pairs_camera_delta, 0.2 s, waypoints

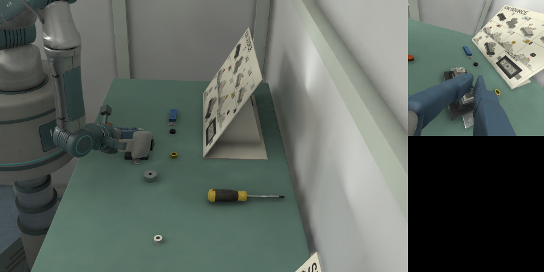R -190 -3 1333, 53 -4 85, 83 22 -51, 8. Camera 1601, 3 -85 -53

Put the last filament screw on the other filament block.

position x=+0 y=+1 z=+2 rotation rx=-0.1 ry=+0.0 rz=+0.0 grip=-7
